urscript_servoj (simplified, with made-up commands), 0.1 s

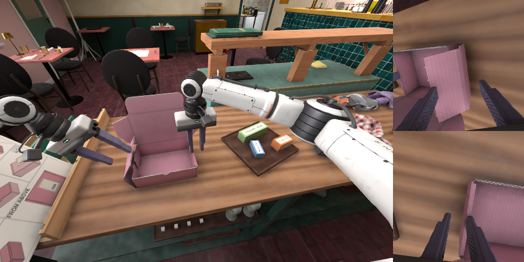R joints 80 20 -78 79 78 -97 56, 523 -97 84, 0 -2 -100, -1 100 -2, 29. L joints 86 54 -90 93 110 -64 34, 520 180 115, 11 -51 -85, 0 86 -52, 78. Torso joints 339. Base. Head -12 42. Camera 150 -17 515, 73 -16 -67, -21 -98 0
right: servoj([1.3896, 0.3541, -1.3647, 1.3719, 1.3607, -1.6944, 0.9806])
right: rq_move(196)
left: servoj([1.5001, 0.9501, -1.5633, 1.6151, 1.9145, -1.1123, 0.5959])
left: rq_move(100)
set_torso([0.339])
set_base([0.000, 0.000, 0.0000])
set_head([-0.2108, 0.7343])

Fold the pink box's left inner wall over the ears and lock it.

right: servoj([1.3777, 0.3477, -1.3783, 1.3605, 1.3501, -1.6857, 0.9788])
left: servoj([1.4644, 0.8983, -1.5708, 1.6158, 1.8822, -1.0594, 0.6364])
